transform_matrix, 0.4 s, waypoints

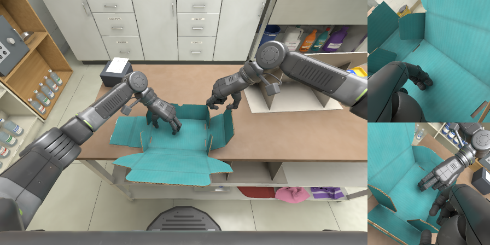R 444 -134 985, -3 -2 -100, 1 100 -2, 14, tips 17 27 106, 17 67 108, 6 44 74, -10 40 66, -22 40 59. L 448 72 857, -5 1 -100, 33 95 -1, 63, tips 15 -7 124, 23 -85 125, 6 -86 125, -10 -40 66, -22 -39 59. Base. Head 0 55. Camera 62 -3 1453, 57 0 -82, 0 -100 0
right matrix: -0.999 0.008 -0.034 0.444 0.009 1.000 -0.021 -0.134 0.033 -0.021 -0.999 0.985; gripper: 0.014; thumb: 0.017 0.027 0.106; index: 0.017 0.067 0.108; middle: 0.006 0.044 0.074; ring: -0.010 0.040 0.066; little: -0.022 0.040 0.059
left matrix: -0.944 0.326 -0.055 0.448 0.326 0.945 0.009 0.072 0.055 -0.009 -0.998 0.857; gripper: 0.063; thumb: 0.015 -0.007 0.124; index: 0.023 -0.085 0.125; middle: 0.006 -0.086 0.125; ring: -0.010 -0.040 0.066; little: -0.022 -0.039 0.059
base: 0.000 0.000 0.000
head: 0.000 0.960

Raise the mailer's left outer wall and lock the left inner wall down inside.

right matrix: -0.996 -0.052 -0.079 0.468 -0.045 0.995 -0.092 -0.101 0.083 -0.088 -0.993 0.935; gripper: 0.016; thumb: 0.017 0.026 0.106; index: 0.017 0.069 0.108; little: -0.021 0.039 0.059
left matrix: -0.942 0.330 -0.066 0.446 0.329 0.944 0.029 0.076 0.072 0.006 -0.997 0.847; gripper: 0.069; thumb: 0.014 -0.006 0.124; index: 0.023 -0.086 0.125; middle: 0.007 -0.094 0.127; ring: -0.010 -0.040 0.065
